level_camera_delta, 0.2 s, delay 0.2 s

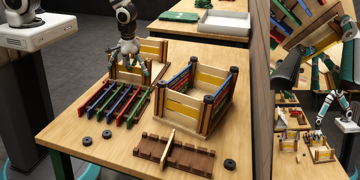R -23 464 992, 4 99 14, 38 -15 91, 4, tips 0 -10 146, 89 -29 145, 7 8 147, -5 8 147, -98 -32 142. Base. Camera 558, 0 51 86, 100 0 0

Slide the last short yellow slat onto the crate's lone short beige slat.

R500500500500500500503t500498499i500500500m502501500r500501500l500500501 B500500500
